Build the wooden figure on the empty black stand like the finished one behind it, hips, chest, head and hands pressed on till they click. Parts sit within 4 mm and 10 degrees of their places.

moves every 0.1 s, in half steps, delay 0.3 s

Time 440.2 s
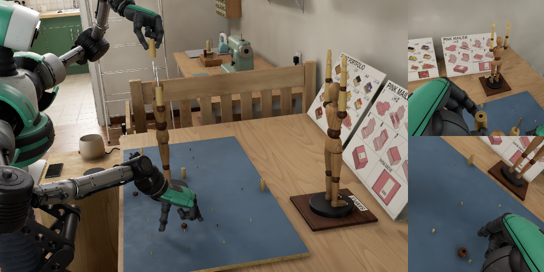C521 R477660512497599511594499534066t515490624i515599626m506543575r490540566l479539560e408593429 L461556577509582444401499484006t516467624i516438625m507455563r490457555l478458551e397566662

hold
hold
L500500500
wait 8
R499500502t500506502i500498501 L497506501499500497500
R500502504t500513502i500493502 L496512503t500489496i501510497
R501504507t500515501i500489502 L496516503499500497500t500490497i501509498
R503506511t500512498i500488501 L499516502
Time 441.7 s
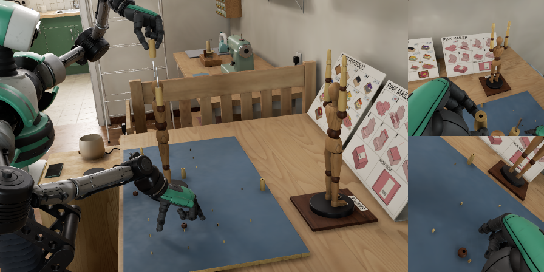C521 R477660512497599511594499534071t515488623i515605624m506543575r490540566l479539560e408593429 L461556577509582444401500484006t516467624i516438625m507455563r490457555l478458551e397566662

R505510512t500509494i500489496 L500518500t501491498
R504514514t500509487i500491491 L500522500t501492498i501509497
R503516511t501510484i500490484 L500534500
R502518510t501509487i501489485 L500550500
R502518505t501511493i501489490 L500570500i501508498
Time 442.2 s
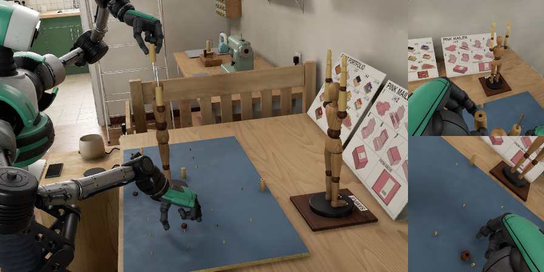C521 R477662515497599511594499534044t515507621i515588624m506543575r490540566l479539560e410595431 L460560578510582444401501484006t515467624i515438626m507455563r490457555l478458551e395569664

R501516503t501511498i502489497 L500582500
R500512500t500502499i500498499 L498582499
R500510500t500502499i500498499m500500497r500500498l500500498 L498568499t501492498e479524514
R500508500t500499500i500496500m501500500r500500501l501500500 L499548502e485512508
Rt500501500i500495500r500500501l501500500 L500530500e490508506
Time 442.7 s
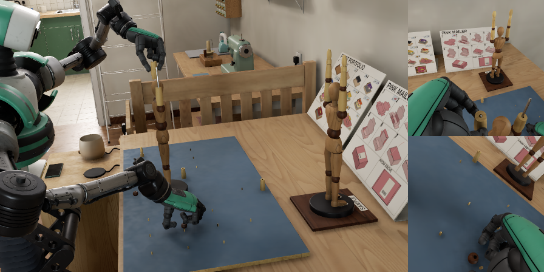C521 R478666516497599511594500534020t517523607i517571608m506543575r490540566l479539560e411598432 L460576578510582443401501484006t515467624i515438625m507455563r490457555l478458551e391576668

R500500500t501503501m500500501r500500501l500500501 L500514500e494502503
Rt500504500i500498500 Le496500503
Rt501504500
Rt500503500i500496501 Lt501494498i501506498
R500500500t501503500i501495500 Lt500498500i500502500
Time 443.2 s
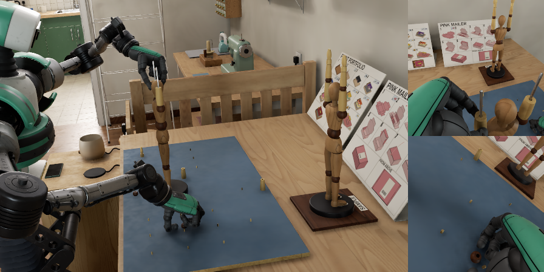C521 R478667516497599511594499534017t517524607i517568607m506543574r490540566l479539560e411598432 L460585578510582443401501484006t515467624i515438625m507455563r490457555l478458551e388578669

Rt500503500 Lt500501500i500499500
Rt501503500i501495500 Lt500501500i500499500
Rt500503500i500495500 Lt500502500i500498500
Rt500503500i500495500 Lt500502500i500498500
Rt500503500i501495500 Lt500505500i500495500m500500502r500501501l500501501
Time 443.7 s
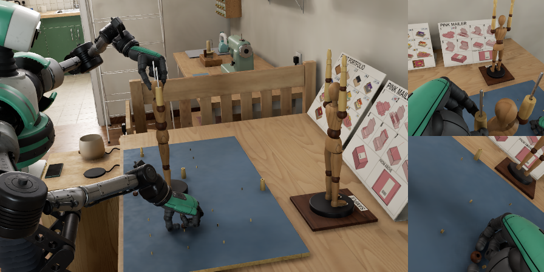C521 R478667516497599511594499534009t517529607i518563608m506543574r490540566l479539560e411598432 L460585578510582443401501484008t515469624i515436626m507455563r490457555l478458551e388578669

Rt500500499i500499499 Lt500505500i500496500r500501502l501503503
Rt500502498i500497498m500500498r500500498l500500498 Lm500501507r500502506l500501503
Rt500503498i500496497m500500497r500500497l501500497 Lm500500506r500501504l501502505
Rm500500497 Lm500500506r500502507l500500504
Rt501504499i501495498m500500497r500500497l501501497 Lr500501505
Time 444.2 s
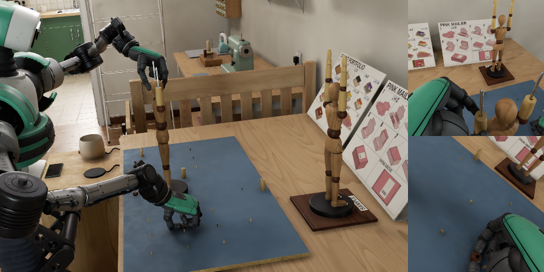C521 R478667516497599511594499534005t517531607i518559608m506543574r490540566l479539560e411598432 L460585578510582443401501484015t515474624i515432626m507455565r490458557l478460552e388578669

Ri501494498m500500497r500500497 Lm500500502r500501505l500500502
Rt500504498m500500497l501500498 Lm500500502r500500502l500500502
Rm500500497r500500497l500500498 Lr500500501
Lm500500502
R500496500m500500497r500501497l500500498 L499498506l501500501
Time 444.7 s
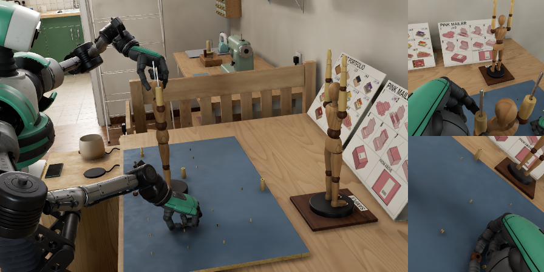C521 R478667516497599511594499534003t518532607i518558608m506543569r490540561l479540555e411598432 L460585578510582443401501484016t515475624i515431626m507456572r490460565l478460557e388578669

R500488500 L496494516
R500478500t500503498m500500497r500501498l500501498 L495490527l501501501
R499468502499500502500 L492488537
R498454504 L494492533502496501500
R496434507m500502499r499501499l500501499 L495496522502490501500
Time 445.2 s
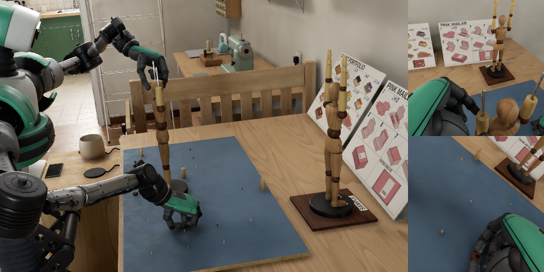C521 R478666516497599511594499534003t518533606i518558608m506543565r490541558l479540553e411597432 L460585580510582443401501484016t515475624i515431626m507456574r490460566l479460559e386578670

R495414513 L494512508505482503500
R494398520 L489532499512476504500
R493392526i501494497r500502499 L485556490515472506500i500501500
R491390529 L483578484517470507500
R489392533e527476512 L480594478517470507500
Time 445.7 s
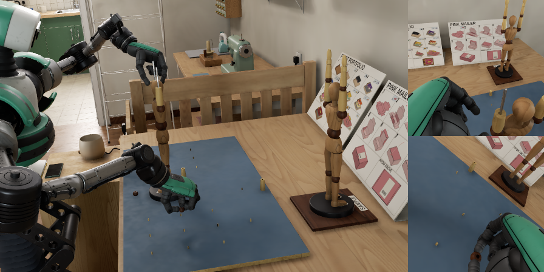C521 R477650518496599510594500534004t518533606i518558608m506545563r490542557l478541551e412593431 L458585585514583447403500475016t515475624i515431626m507456574r490460566l479461560e383578671

R491392534 L478602473517472507500e555512473
R490394536500498500500 L476604472516474508500e562516465
R492392537 L476604472517476511500m500501501e567522459
R489394537 L475606471517478511500e570532449
R490394540 L473606470517478511500e569536446
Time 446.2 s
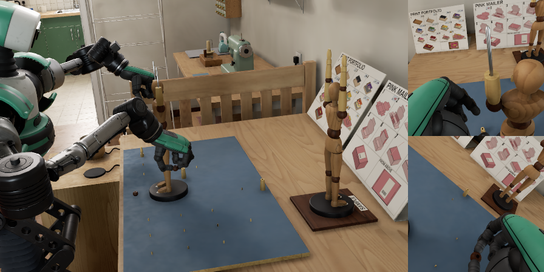C521 R475623526496599510594500534004t518533606i518558608m506545563r490543556l478541551e419587435 L454607581521591463412501452016t515475624i515432626m507456574r490460566l479461560e395580666

R489396542 L470606471514476512500e565542437
R489396542 L466604471513476514500e562532433
R489394542 L462600469513478514500e561508428
R488396544 L456598468513480514500e557506422
R488398548 L454588467511484513500e545524424
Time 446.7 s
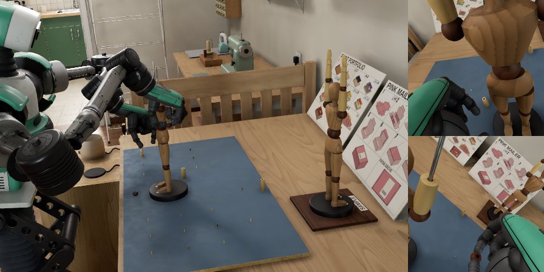C521 R472597535496599510594500535004t518533606i518558608m506545563r490543556l478541551e431580446 L447634575517596480424500435015t515475624i515432626m507457575r490460566l479461560e412589651

R485402553499500502500 L454578467510488512500e536530428
R484414555499502502500 L461558471507492508500e528516442
R480434555 L473536479504496505500e518510457
R480462546 L483518489e509508480
R484484535 L493508496
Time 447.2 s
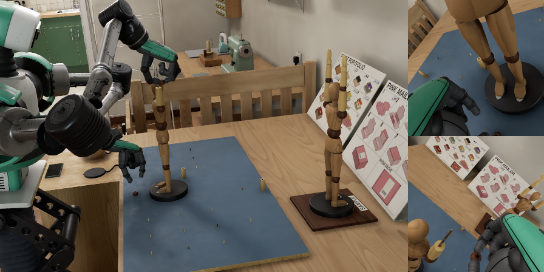C521 R469571547495599509594501535004t518533606i518558608m506545563r490543556l478541551e440566463 L436657568510599492434501425015t515475624i515432626m507457575r490460566l479461560e423593633

R489498521 L498502499
hold
hold
hold
Lt500501500i500498500
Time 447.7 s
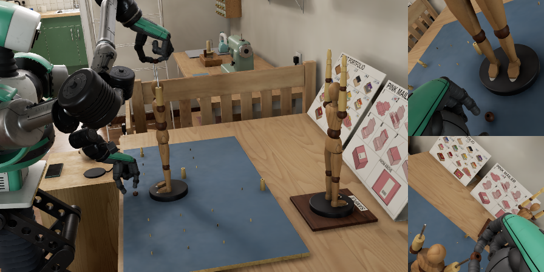C521 R465564556495599509594501534004t518533606i518558608m506545563r490543556l478541551e442562471 L433660566508599494435501424015t515475624i515432626m507457575r490460566l479461560e424594631

Lt500509502i499489502
Lt500518502i499480502
R500500500 Lt500529500i500470499
Lt500529497i500479498
Li501483496
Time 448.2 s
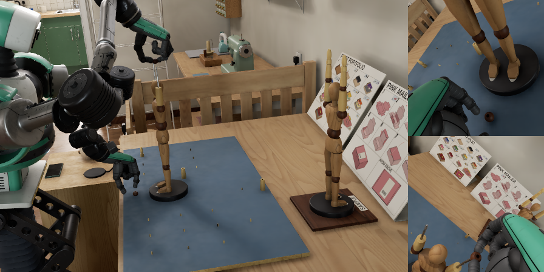C521 R465564556495599509594501534004t518533606i518558608m506545563r490543556l478541551e442562471 L433660566508599494435501424023t515479625i515425627m507457575r490460566l479461560e424594631

Lt500511497
hold
Lt500502500
hold
hold
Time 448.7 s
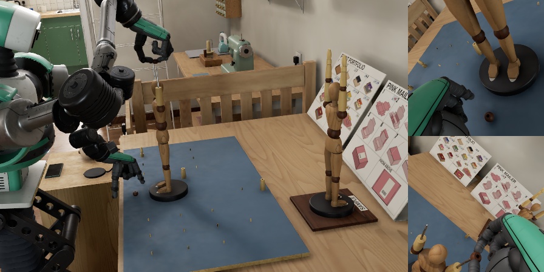C521 R465564556495599509594501534004t518533606i518558608m506545563r490543556l478541551e442562471 L433660566508599494435501424068t515511623i515399625m507457575r490460566l479461560e424594631

hold
Li500496499
hold
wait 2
Lt500497501
R499504502501500498500 L502500501t500489502i499505502
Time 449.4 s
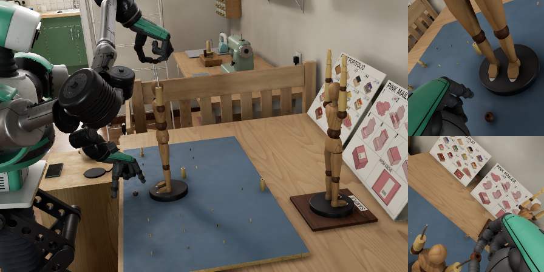C521 R465564556495599509594501534004t518533606i518558608m506545563r490543556l478541551e442562471 L433660566508599494435501424071t515512623i515395624m507457575r490460566l479461560e424594631

R501510503500500496500t499502499i501493496 L504502500t500485501i499511502
R502514501 L507504499t500487499i500511501
R500516500 L510506498501500503500t500490495i500510500
R500518500 L512510499t500491489
R499522502 L513516500t501489484i500507491
R500530500 L511520501t501491486i501510484
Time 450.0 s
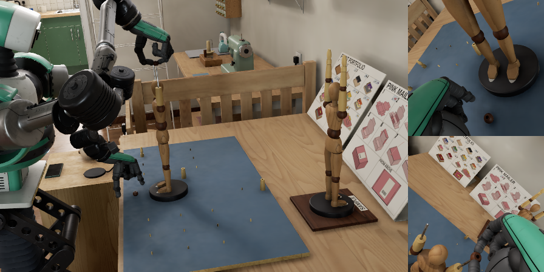C521 R465567557497600509594500534004t518533607i518558608m506545563r490543556l478541551e442563470 L434661566508599494435501424050t515497624i515407627m507457575r490460566l479461560e424595631

R500540500 L509520500t501489492i501510483
R498546499 L505518498t501489497i501509489
R498546499 L503516499t500494499i501510496
R500536500 L500512500t500498499i501510499
R500524500i501495497 L499510502i501505500
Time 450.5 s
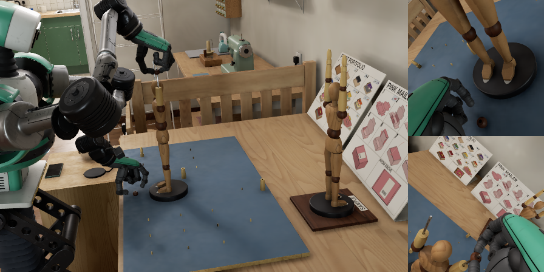C521 R465574557497599510594499534004t517533607i518558608m506545563r490543556l478541551e442568467 L437665566507600494435500424027t516481607i516421610m507457575r490460566l479461560e423596630

Rt500501499i500498499 L499508502i500505500
R498504499t500499500i500501500 L500506500i500503500
Rt500498500i500501500 Lt501497500
R500500500t500497500i500502500 Lt501496500i500501500
Rt500497501i500502500
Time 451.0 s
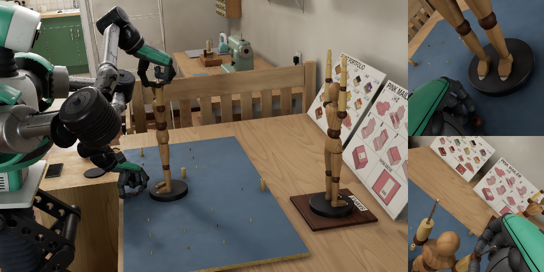C521 R465581557497599510594499534004t517533607i518559608m506545563r490543556l478541551e442570466 L437668566507600494435500424018t516477606i517432608m507457575r490460566l479461560e423598630

Rt500494500i499507499m500499502r500499501l500499501 Lt501496500i501505500
Rt500496499m500499505r500499502l501498503 Lt500497500
Rt500499499m500500506r500498506l501498505 Lt500497500
Rm500500506r500499504 Lt500497500i500505500
Rm500500506r500499507 Lt500497500i500505500
